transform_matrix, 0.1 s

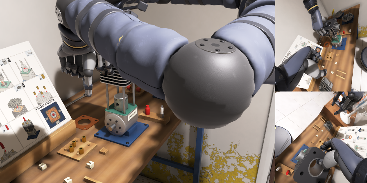R 476 12 1057, -5 -32 -95, 19 93 -32, 24, tips 15 27 124, 21 67 126, 4 67 125, -13 65 122, -27 63 109. L 460 244 1094, 0 0 -100, -52 86 0, 25, tips 15 -19 125, 15 -74 126, 6 -43 74, -10 -40 66, -22 -39 60. Base. Camera 176 841 1380, 24 -88 -42, -97 -25 -1
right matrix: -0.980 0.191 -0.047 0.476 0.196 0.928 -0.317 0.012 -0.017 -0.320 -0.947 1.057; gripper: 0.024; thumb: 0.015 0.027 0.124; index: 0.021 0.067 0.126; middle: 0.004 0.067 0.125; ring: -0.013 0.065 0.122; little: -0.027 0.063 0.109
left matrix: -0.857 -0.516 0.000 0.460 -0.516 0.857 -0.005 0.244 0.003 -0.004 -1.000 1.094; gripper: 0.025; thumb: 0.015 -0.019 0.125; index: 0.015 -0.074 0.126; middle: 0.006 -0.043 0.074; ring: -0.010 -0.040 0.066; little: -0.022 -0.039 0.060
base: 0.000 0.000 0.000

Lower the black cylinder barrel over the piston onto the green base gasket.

right matrix: -0.980 0.191 -0.049 0.475 0.196 0.924 -0.328 0.012 -0.017 -0.331 -0.943 1.049; gripper: 0.009; thumb: 0.015 0.060 0.110; index: 0.020 0.045 0.118; middle: 0.004 0.056 0.122; ring: -0.013 0.059 0.120; little: -0.027 0.064 0.109
left matrix: -0.857 -0.516 0.001 0.459 -0.516 0.857 -0.005 0.243 0.002 -0.004 -1.000 1.095; thumb: 0.015 -0.018 0.125; little: -0.021 -0.039 0.060
